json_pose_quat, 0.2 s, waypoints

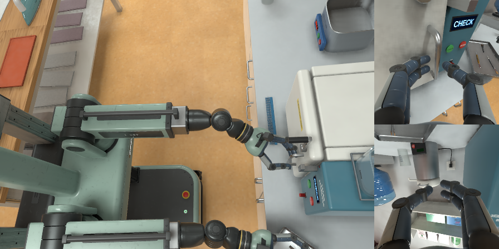R 700 -204 164, 97 -22 -12, 23 97 2, 14, tips 0 -16 145, 12 15 146, -12 15 147. L 691 66 156, 81 -44 -39, -48 -88 0, 23, tips 0 20 146, 12 -20 147, -12 -21 147. Camera 544 -130 998, -19 36 -91, 98 2 -20
{"right": {"position": [0.700, -0.204, 0.164], "rotation": [0.661, 0.092, 0.742, -0.067], "gripper": 0.014, "thumb": [0.000, -0.016, 0.145], "index": [0.012, 0.015, 0.146], "middle": [-0.012, 0.015, 0.147]}, "left": {"position": [0.691, 0.066, 0.156], "rotation": [0.136, 0.809, -0.204, 0.534], "gripper": 0.023, "thumb": [0.000, 0.020, 0.146], "index": [0.012, -0.020, 0.147], "middle": [-0.012, -0.021, 0.147]}}

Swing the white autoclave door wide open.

{"right": {"position": [0.700, -0.205, 0.164], "gripper": 0.015, "middle": [-0.012, 0.016, 0.147]}, "left": {"position": [0.694, 0.064, 0.156], "gripper": 0.014, "thumb": [0.000, 0.015, 0.146], "index": [0.012, -0.014, 0.147], "middle": [-0.012, -0.015, 0.147]}}
